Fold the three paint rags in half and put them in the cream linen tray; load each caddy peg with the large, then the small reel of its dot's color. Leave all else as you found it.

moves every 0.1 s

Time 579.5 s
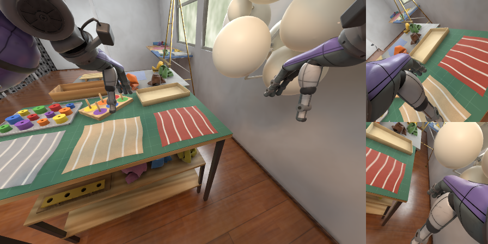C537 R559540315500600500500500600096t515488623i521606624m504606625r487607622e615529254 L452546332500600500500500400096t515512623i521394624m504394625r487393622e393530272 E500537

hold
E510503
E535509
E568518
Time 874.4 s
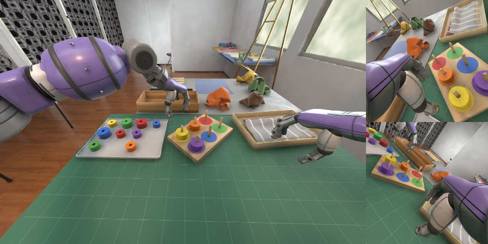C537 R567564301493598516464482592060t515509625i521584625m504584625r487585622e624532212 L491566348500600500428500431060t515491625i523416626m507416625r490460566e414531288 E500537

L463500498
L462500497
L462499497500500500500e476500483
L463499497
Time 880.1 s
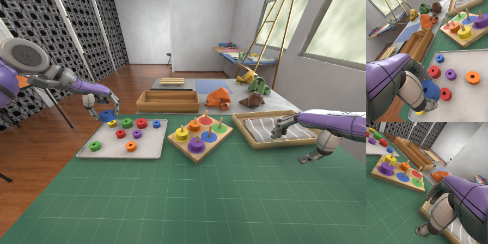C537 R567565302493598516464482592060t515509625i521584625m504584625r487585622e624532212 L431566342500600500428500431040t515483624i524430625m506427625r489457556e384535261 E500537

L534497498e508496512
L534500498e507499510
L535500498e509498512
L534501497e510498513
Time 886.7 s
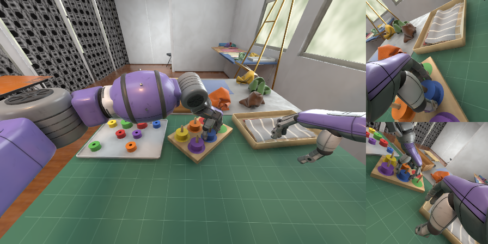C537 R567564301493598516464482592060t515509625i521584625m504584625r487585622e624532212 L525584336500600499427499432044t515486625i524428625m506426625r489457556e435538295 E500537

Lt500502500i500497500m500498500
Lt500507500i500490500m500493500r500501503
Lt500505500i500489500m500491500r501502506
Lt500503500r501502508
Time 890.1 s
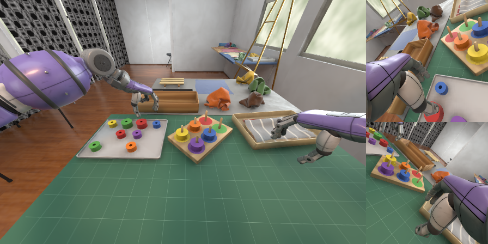C537 R567565302493598516464482592060t515509625i521584625m504584625r487585622e624532212 L459572357500600500428500431060t515491625i524416625m506416625r490460566e401537280 E500537

L478520507
L482527506
L489528504
L496526501e498508498
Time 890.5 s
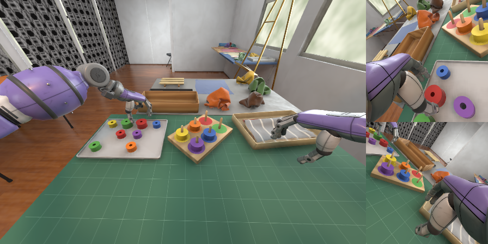C537 R567565302493598516464482592060t515509625i521584625m504584625r487585622e624532212 L452581359500600500428500431060t515491625i524416625m506416625r490460566e399542279 E500537

L500521500
L501514500
L500508500
hold
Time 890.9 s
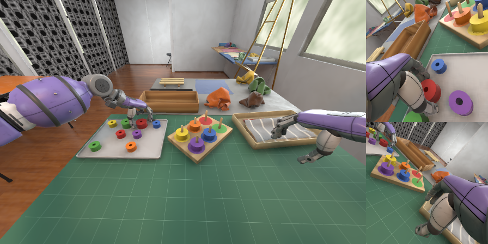C537 R567565302493598516464482592060t515509625i521584625m504584625r487585622e624532212 L452589359500600500427500431060t515491625i524416625m506416625r490460566e399544278 E500537

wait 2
Lt500495500i500505500m500505500
hold
Li500505500m500505500
Lt500496500i500505500m500505500
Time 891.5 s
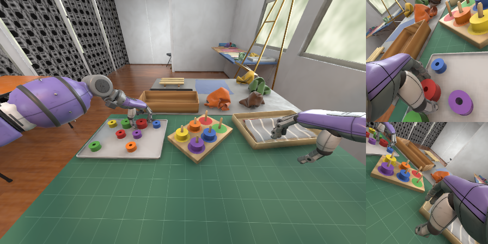C537 R567565302493598516464482592060t515509625i521584625m504584625r487585622e624532212 L452589359500600500428500431051t515487625i524421625m506420625r490460566e399544278 E500537

Lt500496500i500505500m500504500
Lt500496500i500505500m500504500
Lt500496500i500505500m500504500
Lt500501500i500505500m500505500
Lt500497500i500501500m500501500
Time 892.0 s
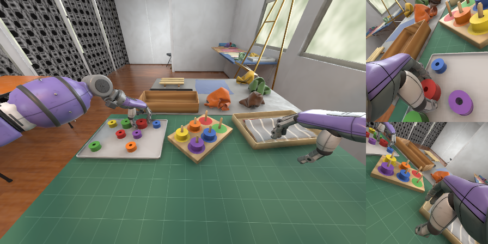C537 R567565302493598516464482592060t515509625i521584625m504584625r487585622e624532212 L452589359500600500428500431043t515485625i524427626m506426625r490460566e399544278 E500537

Lt501491498i500502499m500502499r500500498
Lt501484498i499504499m500503499r500500497
Lt501484497i499506498m500505498
Li499508499m500508498r500500497
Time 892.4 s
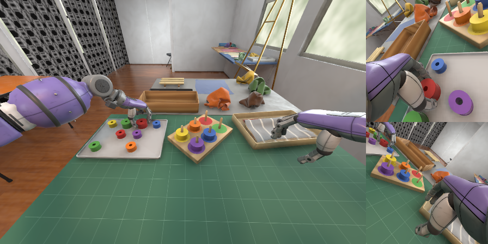C537 R567565302493598516464482592060t515509625i521584625m504584625r487585622e624532212 L452589359500600500428500431041t515482624i524427625m506425625r490460563e399544278 E500537

Li499509499r500500497
hold
Lr500500497
hold
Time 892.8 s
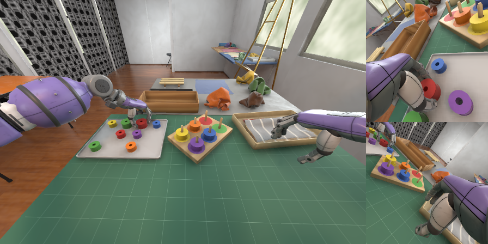C537 R567565302493598516464482592060t515509625i521584625m504584625r487585622e624532212 L452589359500600500428500431041t515482624i524427626m506426625r490460560e399544278 E500537

L500497500
L500492500i499507498r500499498
L500485500
L500479500
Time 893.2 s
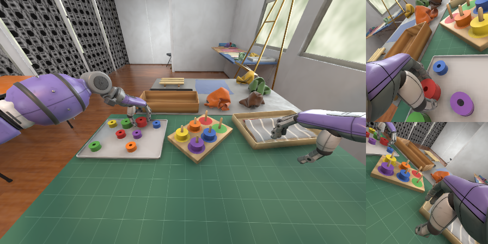C537 R567565302493598516464482592060t515509625i521584625m504584625r487585622e624532212 L452586359500600500428500431041t515482624i524427625m506426625r490459558e399543278 E500537

L502474500t500485498r500499498
L506469500
L512470501
L517474501
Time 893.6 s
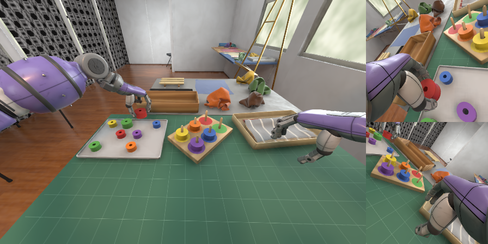C537 R567565302493598516464482592060t515509625i521584625m504584625r487585622e624532212 L454573359500600500428500431041t515482624i524428625m506426625r490458556e401538280 E500537

L523479501e511486508
L530483501
L533489501
L532494502
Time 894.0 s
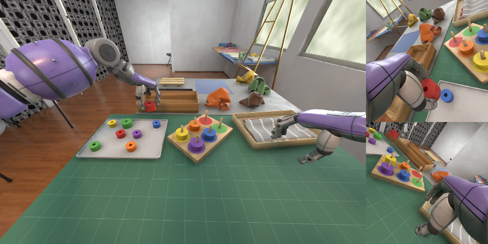C537 R567565302493598516464482592060t515509625i521584625m504584625r487585622e624532212 L466566360500600500428500431041t515482624i524428625m506426625r490458556e407533284 E500537

L533497502
L534499501
L533500501e520495511
L533500502e521495510
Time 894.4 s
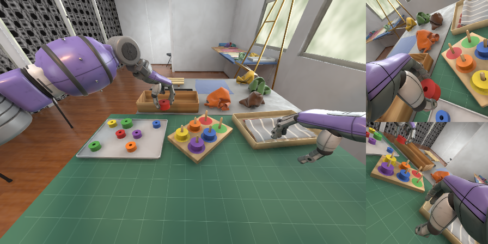C537 R566564301493598516464482592060t515509625i521584625m504584625r487585622e624532212 L481565360500600500428500431041t515482624i524428625m506426625r490458556e416531289 E500537

L534500502e523497510
L534500501e525497510
L533501501e525497509
L534500501e527497509
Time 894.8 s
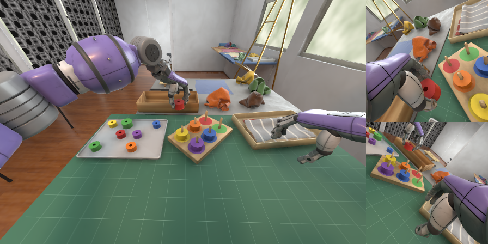C537 R567565302493598516464482592060t515509625i521584625m504584625r487585622e624532212 L496565361500600500428500431041t515482624i524428625m506426625r490458556e426530293 E500537

L534500501e526498507
L534499502e528497506
L533500502e530498506
L532500501e530498505
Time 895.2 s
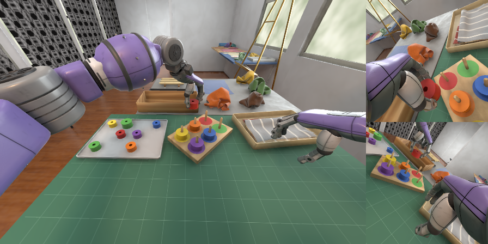C537 R567564302493598516464482592060t515509625i521584625m504584625r487585622e624532212 L511565361500600500428500431041t515482624i524428625m506426625r490458556e439529296 E500537

L531502501e527499502
L527503501
L521505501
L515506501
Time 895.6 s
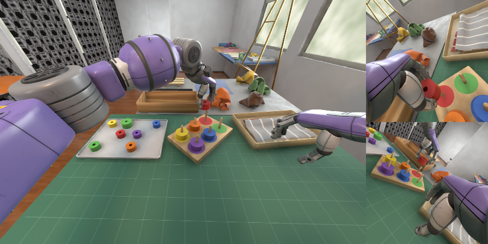C537 R566565302493598516464482592060t515509625i521584625m504584625r487585622e624532212 L522566362500600500428500431041t515482624i524428625m506426625r490458556e450529296 E500537

L509505500
L503502500
hold
hold
hold
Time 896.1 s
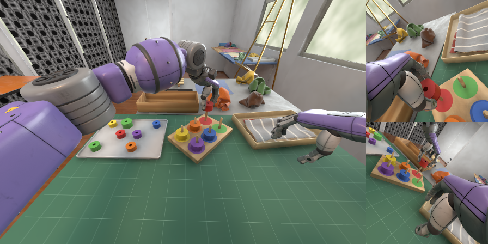C537 R567565302493598516464482592060t515509625i521584625m504584625r487585622e624532212 L525568362500600500428500431041t515482624i524428625m506426625r490458556e452530296 E500537

L500502500t502485497r499499500
L500504501499501500500
L500505501
L501505500
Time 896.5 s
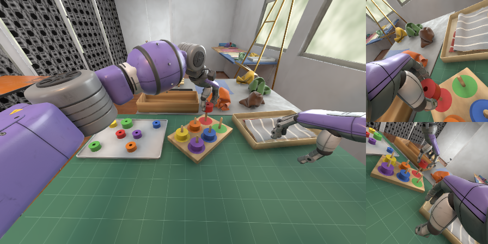C537 R567565302493598516464482592060t515509625i521584625m504584625r487585622e624532212 L525570362500600499427500432041t516482624i524427625m506426625r489457556e453531296 E500537

L500505500
L500505500
L500506500
L500506500
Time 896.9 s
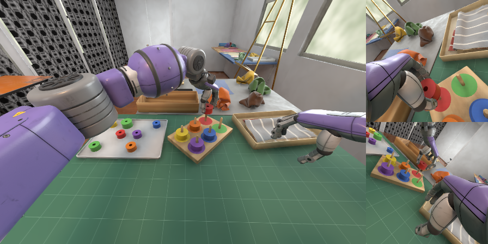C537 R567565302493598516464482592060t515509625i521584625m504584625r487585622e624532212 L525572362500600500427500432041t516482624i524427625m506426625r489457556e452532297 E500537

L500506500
L500506499
L500505499
L500505499
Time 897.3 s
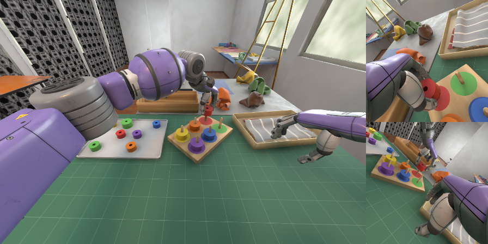C537 R567565302493598516464482592060t515509625i521584625m504584625r487585622e624532212 L525574362500600500427500432041t515482624i524427625m506426625r489457556e452533297 E500537

L501506499
L501506499
L501506499
L500506500
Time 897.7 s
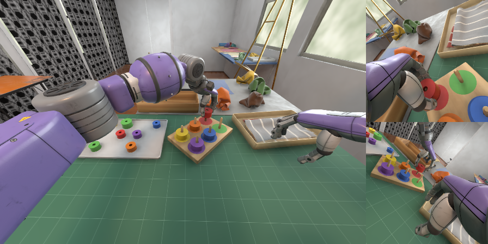C537 R567565302493598516464482592060t515509625i521584625m504584625r487585622e624532212 L525576362500600500427500432041t515482624i523427625m506426625r489457556e452535297 E500537

L500506500
L501506499
L501505499t500485498i500507499
L500506499
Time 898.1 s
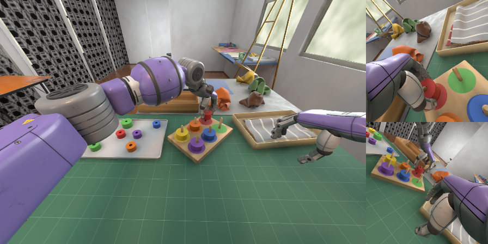C537 R567565302493598516464482592060t515509625i521584625m504584625r487585622e624532212 L525579362500600500427500432041t514482624i524427625m506426625r489457556e452536297 E500537

L500506499
L500506500
L500505500
L501505500
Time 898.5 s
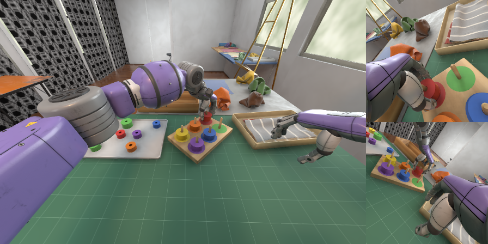C537 R567565302493598516464482592060t515509625i521584625m504584625r487585622e624532212 L525582362500600499427500432041t514482624i524427625m506425625r489457556e452538297 E500537

L500505500
L500506500t503485497
L500505500e499499500
L500504500
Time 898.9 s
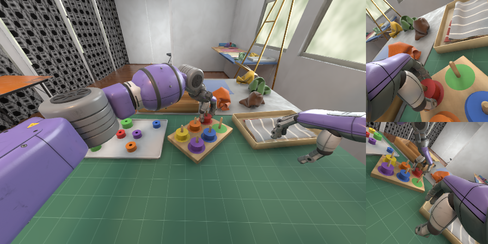C537 R567564301493598516464482592060t515509625i521584625m504584625r487585622e624532212 L525584362500600500427500432041t515482624i524427625m506425625r489457556e452538297 E500537

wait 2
Lt501487498
Lt501494499i499503499m500503499
Lt500501500i500499500m500499500
hold
Lt500501500i500498500m500498500
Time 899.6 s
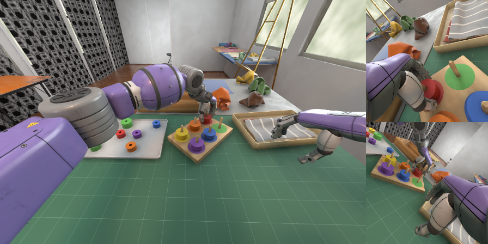C537 R567564301493598516464482592060t515509625i521584625m504584625r487585622e624532212 L525584362500600500427500432044t515484624i524426625m506424625r489457556e452538297 E500537

Lt500502500i500498500m500498500
Lt500504500i500496500m500496500
Lt500507500i500491500m500493500r500502504
L500500500r501503506
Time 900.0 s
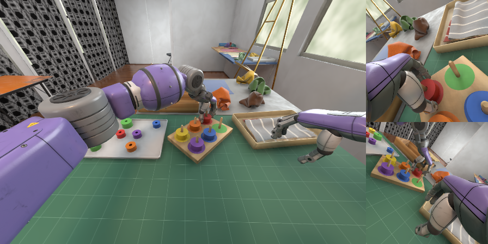C537 R567564301493598516464482592060t515509625i521584625m504584625r487585622e624532212 L525584362500600499427500432055t515489624i524419625m506418625r489458558e452538297 E500537

Lr501502507
Lr500501506
Lr500500504
Lr500500503
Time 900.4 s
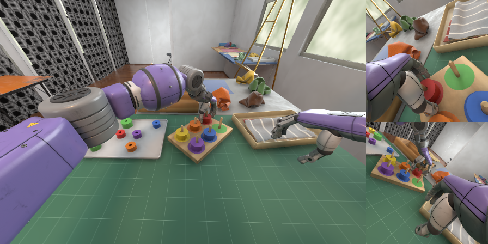C537 R567564301493598516464482592060t515509625i521584625m504584625r487585622e624532212 L525584362500600500427500432060t515491624i524416625m506416625r490460565e451538297 E500537

hold
hold
L500494500
L500488500
L500481500501499500500
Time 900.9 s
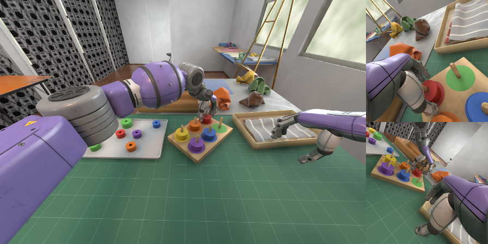C537 R567564301493598516464482592060t515509625i521584625m504584625r487585622e624532212 L525582362500600500427500432060t515491624i524416625m506416625r490460566e452537297 E500537

L499476500
L495470500
L490469499
L484477499
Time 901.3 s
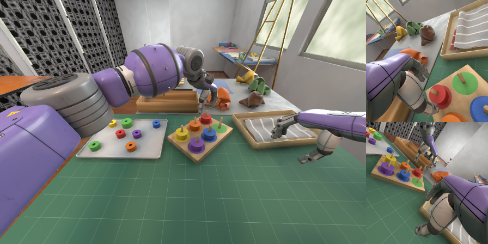C537 R566564301493598516464482592060t515509625i521584625m504584625r487585622e624532212 L523569362500600501428500431060t515491624i524416625m506416625r490460566e450531297 E500537

L478490499
L472496499e475497499
L469499499e472498497
L466499499e469500495
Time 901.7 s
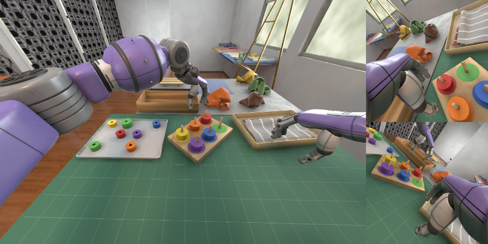C537 R567565302493598516464482592060t515509625i521584625m504584625r487585622e624532212 L511567362500600501428501431060t515491624i524416625m506416625r490460566e439530296 E500537

L464500498e470502495
L462499499e470503493
L461499499e471502492
L461500498e472503491
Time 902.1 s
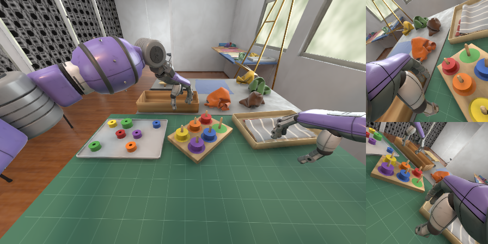C537 R567565302493598516464482592060t515509625i521584625m504584625r487585622e624532212 L495566361500600501428500431060t515491624i524416625m506416625r490460566e425531293 E500537

L461500499e473503490
L462501499e475503490
L464501499e477503489
L463500499e478503488
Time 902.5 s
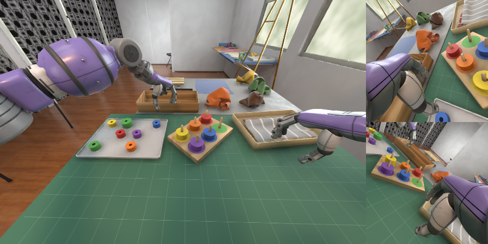C537 R567564301493598516464482592060t515509625i521584625m504584625r487585622e624532212 L478566360500600501428500431060t515491624i524416625m506416625r490460566e414532288 E500537

L462501499e479503488
L461504498e480504489
L461505499e481505488
L462506499e482505487
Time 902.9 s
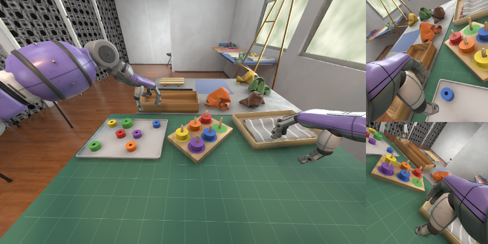C537 R567564301493598516464482592060t515509625i521584625m504584625r487585622e624532212 L461568360500600500428500431060t515491624i524416625m506416625r490460566e405534283 E500537

L462507499e484505488
L465508499e486505489
L467509499e488504491
L470511499
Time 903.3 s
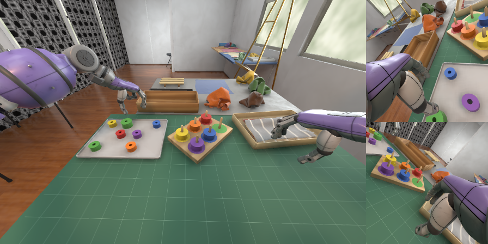C537 R567564301493598516464482592060t515509625i521584625m504584625r487585622e624532212 L446571360500600500427500431060t515491624i524416625m506416625r490460566e398536278 E500537

L473513499
L479519499
L482526499
L489528500
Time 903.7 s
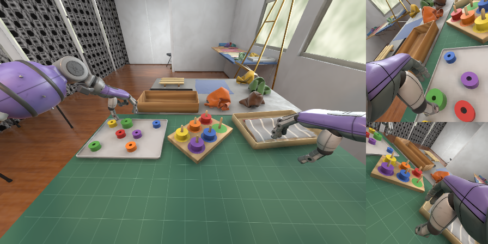C537 R567564301493598517464482592060t515509625i521584625m504584625r487585622e624532212 L435579359500600500427500431060t515491624i524416625m506416625r490460566e395540275 E500537

L496525500
L500520500
L501515500
L500507500
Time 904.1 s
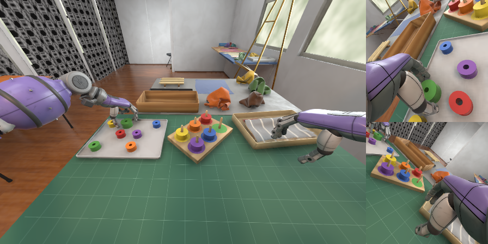C537 R567564301493598516464482592060t515509625i521584625m504584625r487585622e624532212 L435588359500600500428500431060t515491624i524416625m506416625r490460566e395544274 E500537

L500502500
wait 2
Lt500495500i499505500m500505500
hold
Lt500495500i500505500m500505500
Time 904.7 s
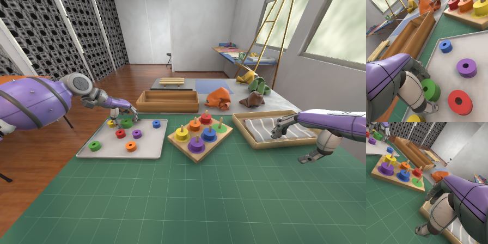C537 R567564301493598516464482592060t515509625i521584625m504584625r487585622e624532212 L435589359500600500428500431053t515488624i524420625m506420625r490460566e395544274 E500537

Lt500496500i500505500m500505500
Lt500496500i500505500m500505500
Lt500496500i500505500m500505500
Lt500496500i500505500m500505500
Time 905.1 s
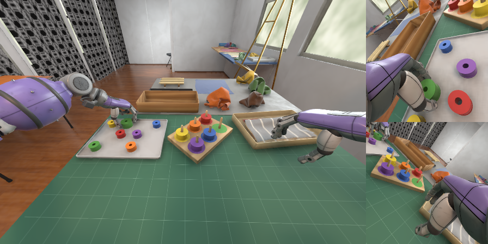C537 R567564301493598516464482592060t515509625i521584625m504584625r487585622e624532212 L435589359500600500428500431044t515484624i524425625m506425625r490460566e395544274 E500537

Lt500501500i500505500m500499500
Li500505500m500499500
Lt500495500i500501500m500502500
Lt501488499i500502500m500506499r500500498
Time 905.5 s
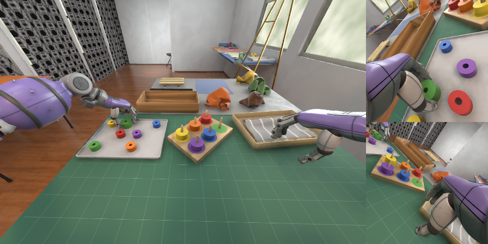C537 R567564301493598516464482592060t515509625i521584625m504584625r487585622e624532212 L435589359500600500428500431044t515486625i524429626m506425625r490460566e395544274 E500537

Lt501482497i499504499m500508498r500500497
Li499506498
Lt501484497i499508498m500509497r500500497
Lr500500497
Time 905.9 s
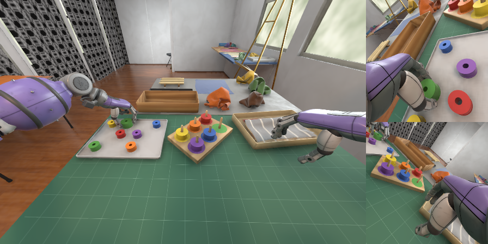C537 R567564301493598516464482592060t515509625i521584625m504584625r487585622e624532212 L435589359500600500428500431040t515482624i524428625m507426625r490460563e395544274 E500537

hold
Lm499509498r500500497
L500497500
L500492500
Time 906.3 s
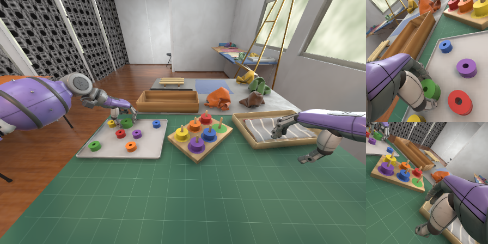C537 R567564301493598516464482592060t515509625i521584625m504584625r487585622e624532212 L435589359500600500428500431040t515482624i524428625m506426625r490460559e395544274 E500537

L500486500r500499498
L500480500e500488501
L502473500
L506469500r500499498
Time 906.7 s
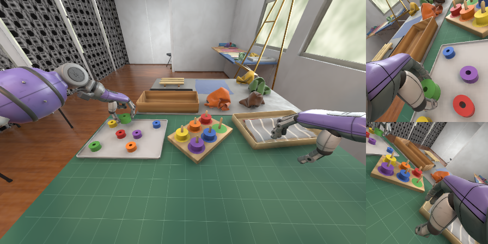C537 R567565302493598516464482592060t515509625i521584625m504584625r487585622e624532212 L435580359500600500428500431040t515482624i524428625m506426625r490459557e395540274 E500537

L512469499
L517474498
L524479497
L530484497
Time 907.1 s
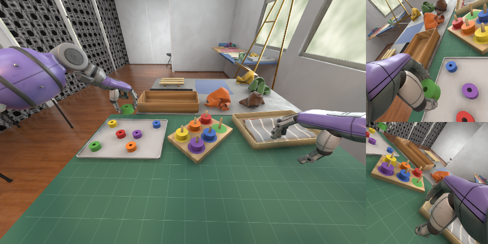C537 R567565302493598516464482592060t515509625i521584625m504584625r487585622e624532212 L441570359500600500428500431040t515482624i524428625m506426625r490458556e397536276 E500537

L533488497
L533494497e510493509
L532498497e509495507
L533499496e511497509
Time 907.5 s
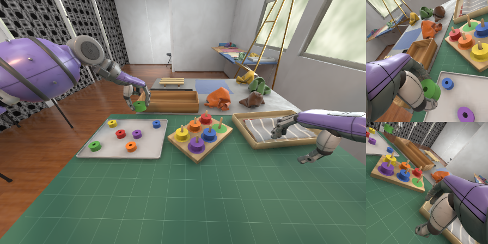C537 R567565302493598516464482592060t515509625i521584625m504584625r487585622e624532212 L455565357500600500428500431040t515482624i524428625m506426625r490458556e401533280 E500537

L533500496e511497508
L534500497
L533500497t499485498r500499500
L534500497
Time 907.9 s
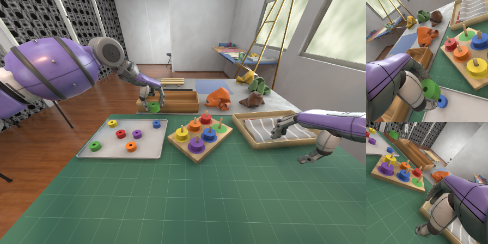C537 R567565302493598516464482592060t515509625i521584625m504584625r487585622e624532212 L471565355500600500428500431040t515482624i524428625m506426625r490458556e407532284 E500537

L534500496
L534500496
L534500497t501484497e519495510
L535500497e519494509
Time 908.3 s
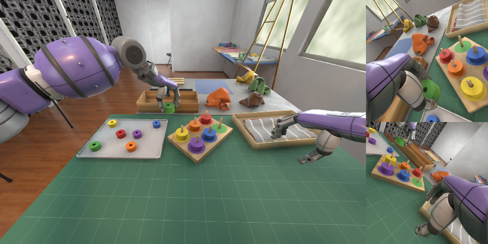C537 R567565302493598516464482592060t515509625i521584625m504584625r487585622e624532212 L485565354500600500428500431040t514483625i524429625m506426625r490457556e415531289 E500537

L534499497500500499500e520496509
L535499496e522497509
L535500496
L533500496
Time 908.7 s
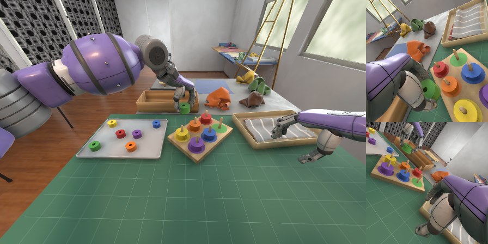C537 R567564301493598516464482592060t515509625i521584625m504584625r487585622e624532212 L502565352500600500428500431040t514483625i524429625m506426625r490457556e424529292 E500537

L534500497
L533500497
L533500497
L533500497e527493504
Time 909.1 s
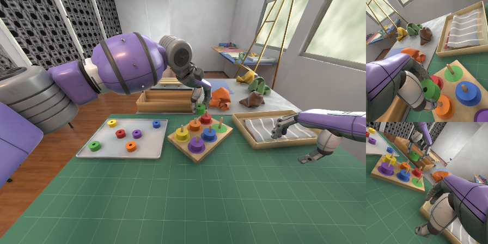C537 R567564301493598516464482592060t515509625i521584625m504584625r487585622e624532212 L515565351500600500428500431040t514483625i524429625m506426625r490457556e436529295 E500537

L534500496e528493503
L532499496
L530501497
L526503498
